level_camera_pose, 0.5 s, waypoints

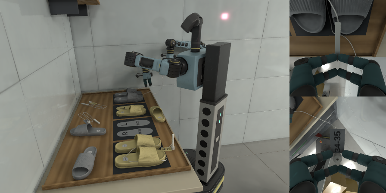R 208 396 1651, -1 100 -1, 53 1 85, 17, tips 19 -17 109, 19 16 109, -19 6 108, -19 -6 108. L 13 520 1530, 10 100 0, -13 1 99, 0, tips 19 8 109, 19 -9 109, -19 -7 108, -19 6 108. Base. Camera 599, -1 37 93, 100 3 0
R552599663499600499553501585017t500500500i500500500m500500500r500500500 L503630633510600500487501599000t500500500i500500500m500500500r500500500 B500500500

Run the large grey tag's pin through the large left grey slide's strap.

R553604661500600498488502599002t500504498i500493496m500497497r500503497 L502640639509600501487500599000t500497498i500505497m500502499r500497498
